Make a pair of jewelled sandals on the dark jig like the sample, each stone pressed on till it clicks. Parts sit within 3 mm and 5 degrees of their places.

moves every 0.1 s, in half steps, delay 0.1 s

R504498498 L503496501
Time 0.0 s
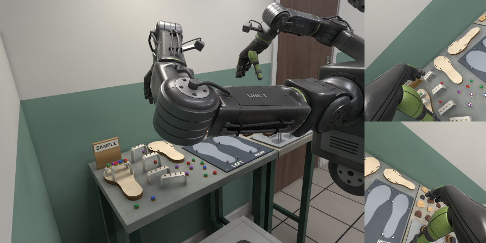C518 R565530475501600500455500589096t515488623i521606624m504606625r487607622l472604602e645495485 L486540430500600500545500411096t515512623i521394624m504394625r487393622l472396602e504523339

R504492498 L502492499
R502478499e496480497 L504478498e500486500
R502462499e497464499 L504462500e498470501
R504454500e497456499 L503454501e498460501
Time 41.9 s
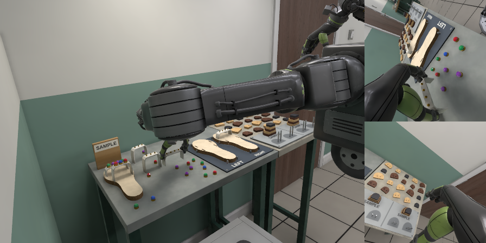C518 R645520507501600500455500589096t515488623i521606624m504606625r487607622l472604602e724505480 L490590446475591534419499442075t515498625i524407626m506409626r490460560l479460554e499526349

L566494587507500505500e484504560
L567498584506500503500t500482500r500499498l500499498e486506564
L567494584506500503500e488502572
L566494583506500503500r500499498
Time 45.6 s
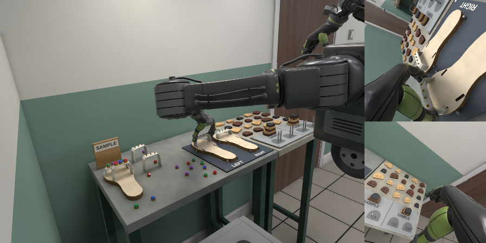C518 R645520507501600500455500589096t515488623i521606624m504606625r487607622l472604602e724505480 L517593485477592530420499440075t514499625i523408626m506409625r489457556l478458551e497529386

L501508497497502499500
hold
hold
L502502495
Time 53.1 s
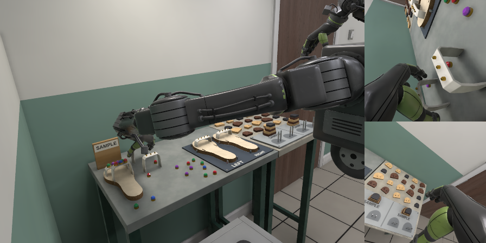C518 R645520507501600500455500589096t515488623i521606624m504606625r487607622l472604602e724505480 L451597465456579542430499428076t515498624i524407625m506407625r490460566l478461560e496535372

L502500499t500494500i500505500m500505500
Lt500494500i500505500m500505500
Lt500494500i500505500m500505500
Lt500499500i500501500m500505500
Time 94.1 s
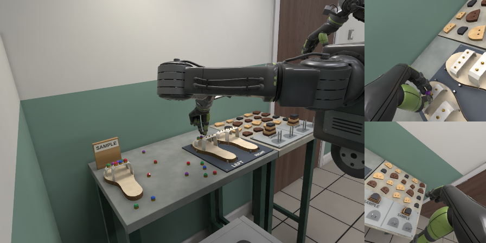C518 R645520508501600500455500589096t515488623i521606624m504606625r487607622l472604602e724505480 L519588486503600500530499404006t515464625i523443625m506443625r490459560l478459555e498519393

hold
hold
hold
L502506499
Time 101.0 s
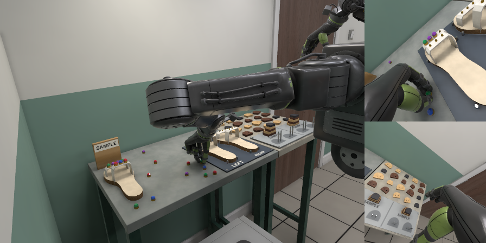C518 R645520507501600500455500589096t515488623i521606624m504606625r487607622l472604602e724505480 L513600448503600500552498415005t515465625i524444626m506444626r490460561l479460555e497525360

L504418512500502500500
L506410524500506500500
L514426552500514500500e496470539
L519452578500522500500
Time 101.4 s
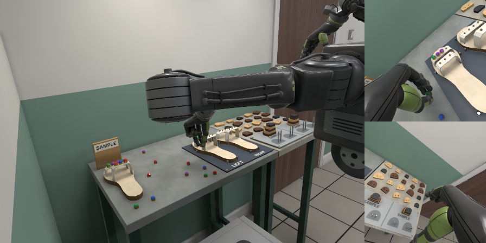C518 R645520507501600500455500589096t515488623i521606624m504606625r487607622l472604602e724505480 L515583454503600500547499412005t515465624i524445626m506444626r490459560l478460554e496520363

L522476597500524500500
L522494601500524500500
L523502599500524500500
L521506591502524499500
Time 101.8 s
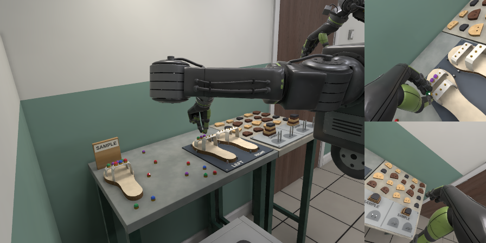C518 R645520508501600500455500589096t515488623i521606624m504606625r487607622l472604602e724505480 L519580477503600499530498405005t515465624i524445626m506444626r490459560l478460554e496517384

L518520572502520499500
L512532548503512501500
L507532521503506501500
L503524505e503508514
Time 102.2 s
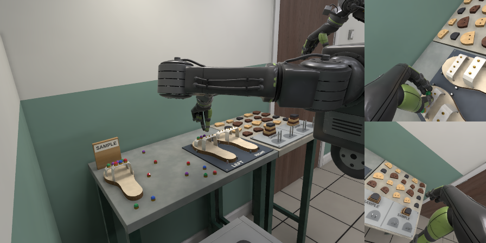C518 R645520508501600500455500589096t515488623i521606624m504606625r487607622l472604602e724505480 L522586488503600499520498402005t515465624i524445626m506444626r490459560l478460554e499519395

L499512498e502502508
L499502498500500500500e501496502
hold
hold
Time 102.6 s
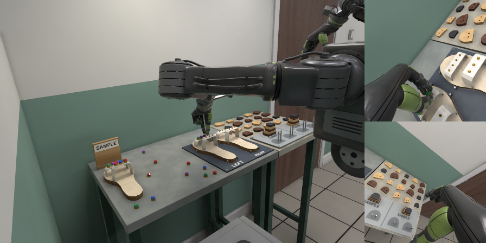C518 R645520507501600500455501589096t515488623i521606624m504606625r487607622l472604602e724505480 L522588489503600499520498402005t515465624i524445626m506444626r490459560l478460554e499519396

hold
hold
L502506499
L504514500
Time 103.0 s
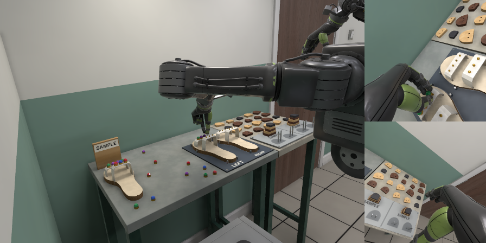C518 R645520507501600500455500589096t515488623i521606624m504606625r487607622l472604602e724505480 L522588489503600499520498402005t515465624i524445626m506444626r490459560l478460554e499519396

L504516500
L502512499
hold
hold
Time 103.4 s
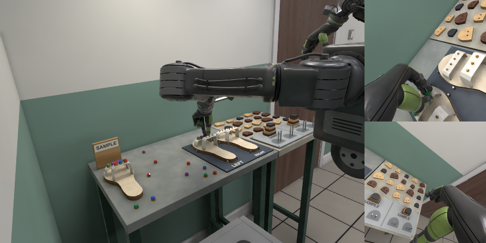C518 R645520507501600500455500589096t515488623i521606624m504606625r487607622l472604602e724505480 L523591489503600499520498402005t515465624i524445626m506444625r490459560l478460554e499520397

hold
Lt500495499i500503499m500502499
Lt500498500i500501500m500501500
L501498497t500501500i500499500m500499500
Lt500503500i500496500m500497500
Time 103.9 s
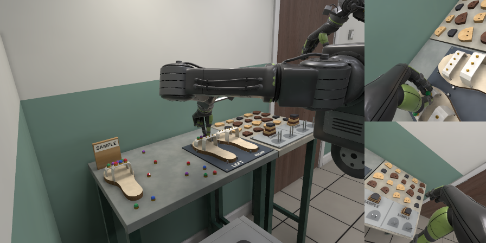C518 R645520508501600500455500589096t515488623i521606624m504606625r487607622l472604602e724505480 L523591489503600499520498402006t515466625i524445626m506444626r490459560l478460554e499520397

L499494498t500505500i500494500m500495500
L499490498t500505500i500492500m500493500r500500502l500500502
L499480503502500499500t500501500i500495500m500495500
L498476508503500496500m500498500
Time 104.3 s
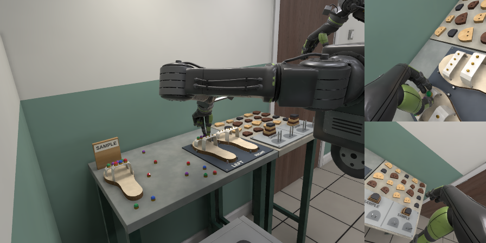C518 R645520508501600500455500589096t515488623i521606624m504606625r487607622l472604602e724505480 L523590489503600499520498402018t515471625i524438626m506438626r490459561l478460555e499520396

L495484516503500494500i500500499r500500502l500500502
L494494519503500494500
L498502513502500495500i500501500r500500502
L499504503r500500502l500500501
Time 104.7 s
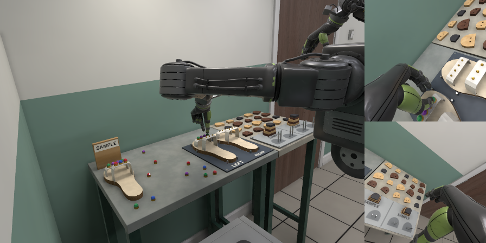C518 R645520508501600500455500589096t515488623i521606624m504606625r487607622l472604602e724505480 L522587493507600501520500402017t515469625i524437625m506437626r490459563l478460557e499520398

L501510497l500500501
L501516497r500500502
L500520496t500499500r500501501
L500522496r500501501l501501501
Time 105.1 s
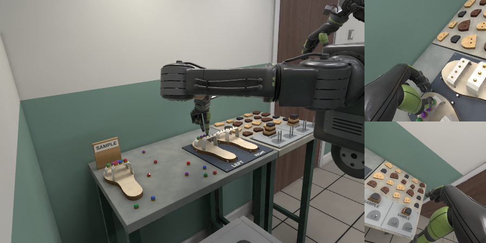C518 R645519507500600500455500589096t515488623i521606624m504606625r487607622l472604602e724505480 L522588493508600502520500402017t515469625i524438626m506437626r490459565l478460558e500521398

Lt500499500l501501502
L499524498l501501501
hold
L497520495t501499500
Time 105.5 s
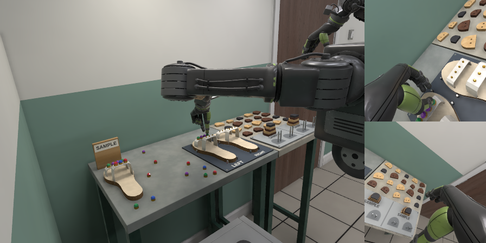C518 R646520507500600500455500589096t515488623i521606624m504606625r487607622l472604602e724505480 L522588493508600502520500402017t514470625i524438626m506437626r490460566l479461559e500521398

L497502495
L498484496
L499482498
L501488497
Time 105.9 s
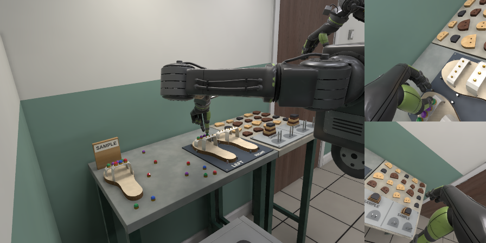C518 R645520508501600500455501589096t515488623i521606624m504606625r487607622l472604602e724505480 L522587493508600501520499402016t515468624i524438626m506437626r490460566l479461559e499520398

hold
hold
L501486497e501490502
L499476494e499482494
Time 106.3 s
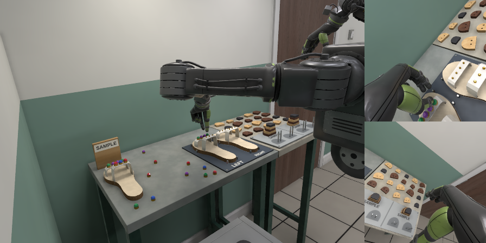C518 R645520507501600500455500589096t515488623i521606624m504606625r487607622l472604602e724505480 L522586493508600501520499402016t515468624i524438626m506437626r490460566l479461559e499519397

L498466479
L496464454
L493476427501498502500
L490496404499496503500
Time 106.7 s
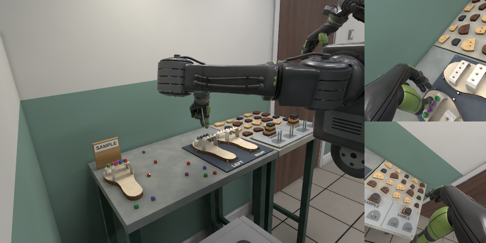C518 R645520508501600500455501589096t515488623i521606624m504606625r487607622l472604602e724505480 L521579486508600501520500402016t515468624i524438626m506437626r490460566l479461559e497516388

L490508392499496503500
L490512392
L490514392496498502500
L490514392496496502500
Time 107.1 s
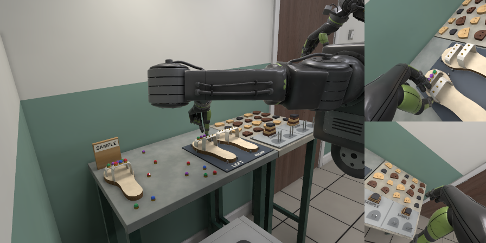C518 R645520507501600500455500589096t515488623i521606624m504606625r487607622l472604602e724505480 L519581463506600502523500403016t515468624i524438626m506437626r490460566l479461559e496520364

L491514394
L492514396499498503500
L492524400499498503500
L492536409498496501500
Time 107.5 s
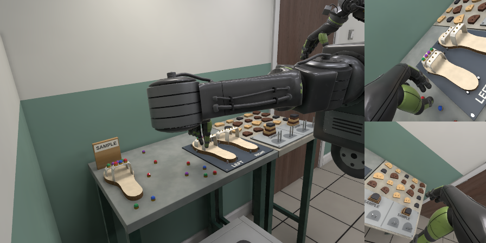C518 R645520507501600500455500589096t515488623i521606624m504606625r487607622l472604602e724505480 L516585440504600501525500403016t515468624i524438626m506437626r490460566l479461559e503524340

L495548435e536514440
L497556461
L500544482
L501530493498500501500
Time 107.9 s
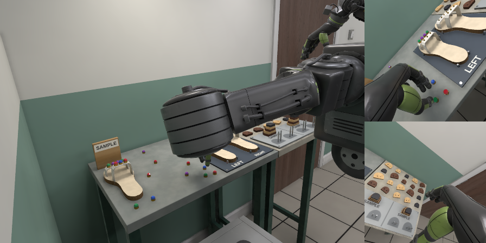C518 R645520507501600500455500589096t515488623i521606624m504606625r487607622l472604602e724505480 L515596427503600500526499404016t515468624i524438626m506437626r490460566l479461559e508526331

L500514500
hold
hold
hold
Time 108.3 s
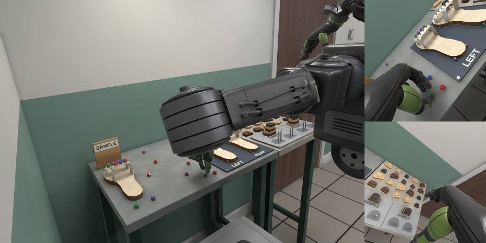C518 R645520507501600500455500589096t515488623i521606624m504606625r487607622l472604602e724505480 L515598426503600500526499404016t515468624i524438626m506437626r490460566l479461559e507526332

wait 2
L499498503
hold
L501498502
hold
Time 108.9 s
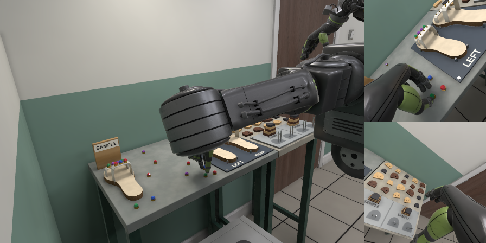C518 R645520507501600500455500589096t515488623i521606624m504606625r487607622l472604602e724505480 L515598427503600500526499404016t515468624i524438626m506437626r490460566l479461559e507526332

hold
L499510498
L497522495
L497526495
L499524498t500495500i500506500m500506500
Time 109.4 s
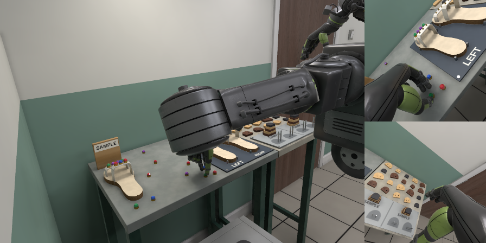C518 R645520507501600500455500589096t515488623i521606624m504606625r487607622l472604602e724505480 L515602426503600500526499404016t515468624i524438626m506437626r490460566l479461559e506526333

L500514500
L502506499t500495500i500507500m500506500
Lt500495500i499507500m500506500
Lt500500499i499501500m500506500
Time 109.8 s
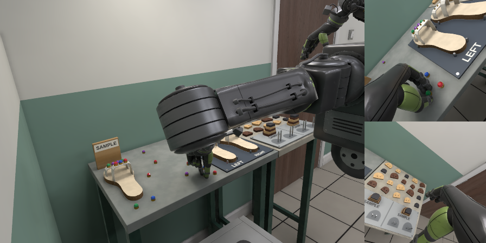C518 R645520507501600500455500589096t515488623i521606624m504606625r487607622l472604602e724505480 L514604426503600500526499403007t515465625i524443626m506443626r490460566l479461559e506526334

Lt501495498i499503498m500502499
Lt501492497i499503498r500500497l500500498
hold
L501500497t500493498r500500497l500500497
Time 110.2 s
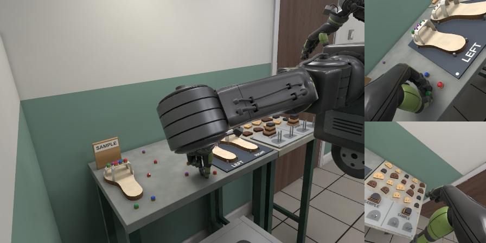C518 R645520507501600500455500589096t515488623i521606624m504606625r487607622l472604602e724505480 L515604426503600500526499403006t515465624i524444626m507444625r490460564l479461558e506526334

L501492497r500500497
L500478500t501494499l500499498
L503452505
L506432515500498500500m499503499r500499499l500499498
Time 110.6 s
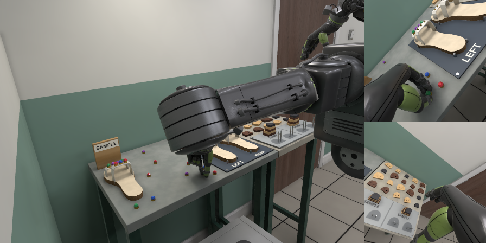C518 R645520507501600500455500589096t515488623i521606624m504606625r487607622l472604602e724505480 L515601426503600500526499404006t514464624i524444626m507443626r490460561l479460556e507526332

L514426540500494500500
L522432567498490501500
L527450590498488501500
L531472601500486500500e458472633
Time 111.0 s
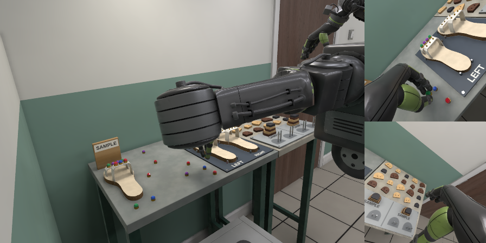C518 R645519507501600500455500589096t515488623i521606624m504606625r487607622l472604602e724505480 L518586437503600500532499405006t515464625i524444626m506444626r490459560l478460554e500523346

L534480607500486500500e467468642
L534480607500486500500e483470643
L535482601500486500500
L535480601501486502500
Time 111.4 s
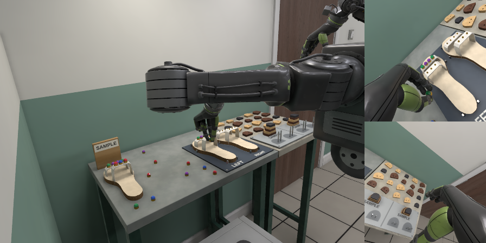C518 R645520508501600500455500589096t515488623i521606624m504606625r487607622l472604602e724505480 L525582461504600499542498409006t515464625i524444626m506444626r490459560l478460554e496517377

L534482602501486502500
L535484604500486500500
L535490604500486500500
L534502598503486501500e544498604
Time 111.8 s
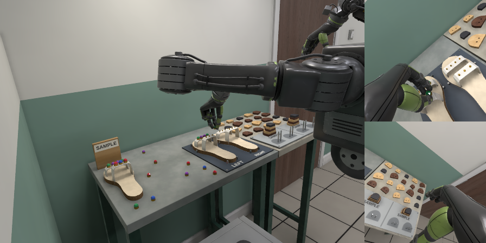C518 R645520508501600500455500589096t515488623i521606624m504606625r487607622l472604602e724505480 L533578484504600499551497414006t515464625i524444626m506444626r490459560l478460554e502515404

L525526573503488501500e540506580
L515544546
L505544518500498500500
L502526504
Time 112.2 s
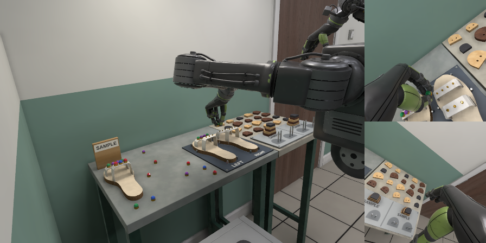C518 R646520508500600500455500589096t515488623i521606624m504606625r487607622l472604602e724505480 L538585499503600500557498418006t515464625i524444626m506444626r490459560l478460554e509518417

L498514496
hold
hold
L501498497
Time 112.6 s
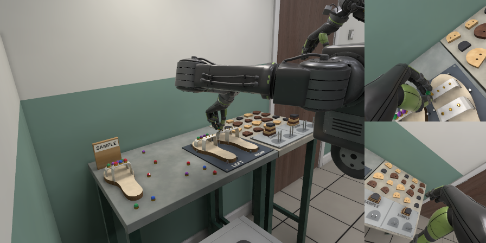C518 R645520508501600500455500589096t515488623i521606624m504606625r487607622l472604602e724505480 L538588499503600500557498418006t515464625i524444626m506444626r490459560l478460554e509519417

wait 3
L500498496
hold
L498498496
hold
hold
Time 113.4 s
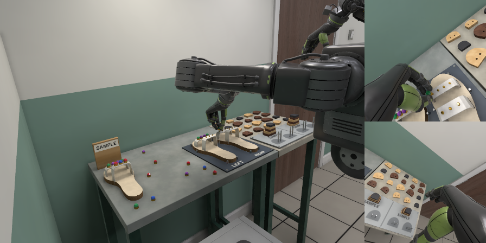C518 R645520508501600500455500589096t515488623i521606624m504606625r487607622l472604602e724505480 L538588499503600500557498418006t515464625i524444626m506444626r490459560l478460554e509519417

L502504499503498501500
L503510501
L503512501
L502510499
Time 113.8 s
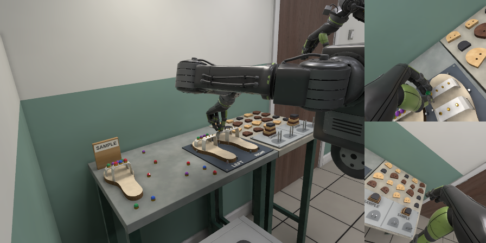C518 R645520508501600500455500589096t515488623i521606624m504606625r487607622l472604602e724505480 L538590500503600501558499419006t515464625i524444626m506444626r490459560l478460554e509520417

L501506497
Lt500495498m500502498r499499499
hold
hold
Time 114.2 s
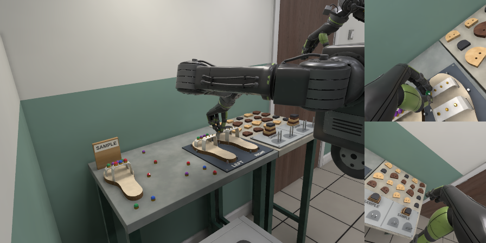C518 R645520508501600500455500589096t515488623i521606624m504606625r487607622l472604602e724505480 L538591499503600501558499419005t514464624i524444626m506444625r490458560l478460554e509521417

L499498498t500496499m500502500
Lt500499500i500501500m500501500
L499496498t500501500i500499500m500499500
Lt500503500i500496500m500497500
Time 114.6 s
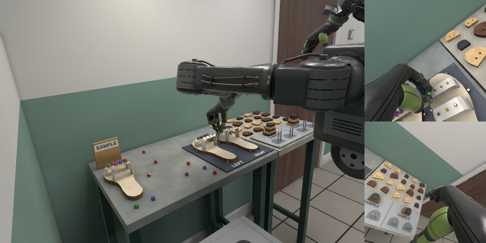C518 R645520508501600500455500589096t515488623i521606624m504606625r487607622l472604602e724505480 L538591500503600501558499419007t514465624i524444626m506443625r490458560l478459554e509521417

L501494497t500505500i500494500m500495500
L499488498
L496480502502500499500t501502500i500496500r500500502l500500502
L494478506503500496500t501500500
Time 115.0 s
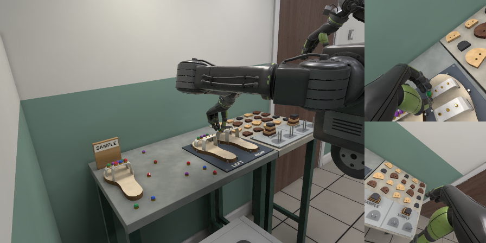C518 R645520508501600500455500589096t515488623i521606624m504606625r487607622l472604602e724505480 L538589500503600501558499419017t514470624i524438626m506439625r490458560l478459554e509520417

L488486511504500495500t501499500i500500499l500500503
L485494515506500494500r500500502
L490500510504500495500r500500502
L496504502r500500502l500500501
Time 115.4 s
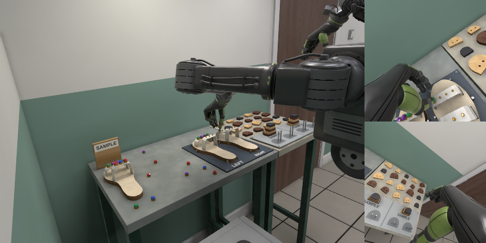C518 R645520508501600500455500589096t515488623i521606624m504606625r487607622l472604602e724505480 L536587503507600504558500418016t515469624i524438625m506438625r490458563l478460557e508520416

L499512498r500500502
L499516498l501500501
L500520496
L500520496r500501501
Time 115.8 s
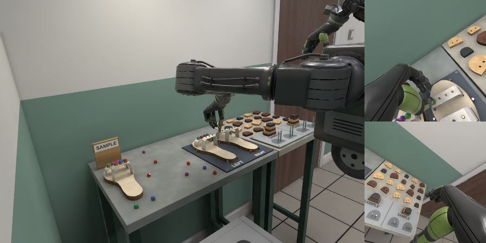C518 R646520507500600500455500589096t515488623i521606624m504606625r487607622l472604602e724505480 L536588503507600505558500418015t514468624i524438625m506438625r490458565l478460558e508522416

L498522496l500501501
hold
Lr500501501
L498518496t501501501e500502500
L498500496l501500501e499494498
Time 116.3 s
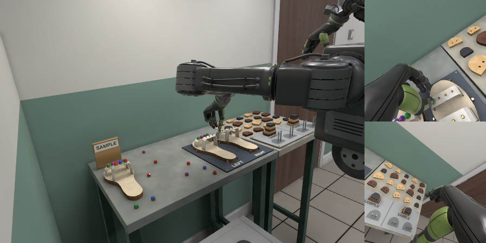C518 R646520507500600500455500589096t515488623i521606624m504606625r487607622l472604602e724505480 L536588503507600505558500418015t514468624i524438625m506438625r490460566l478461559e508521416

L498482496e498488496
L499480498t501501500e498490496
Le499494498
Lt500500499
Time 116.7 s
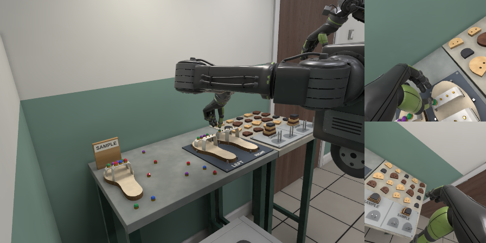C518 R645520508501600500455501589096t515488623i521606624m504606625r487607622l472604602e724505480 L536586503507600504558499418016t515469625i524438625m506438625r490460566l479461560e508520416

Lt499500500
L498496496
L499488498
L497476495
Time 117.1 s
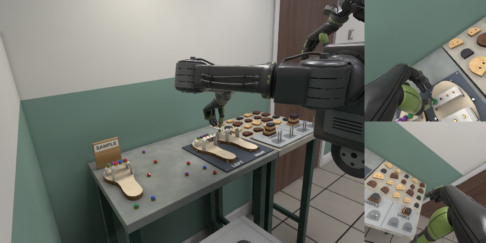C518 R645520508501600500455500589096t515488623i521606624m504606625r487607622l472604602e724505480 L536585503507600504558500419016t515469624i524438625m506438625r490460566l479461560e508519416

L491464478500502500500
L479460457500506500500
L465476430501508502500e463486427
L454496409499512503500e460496408
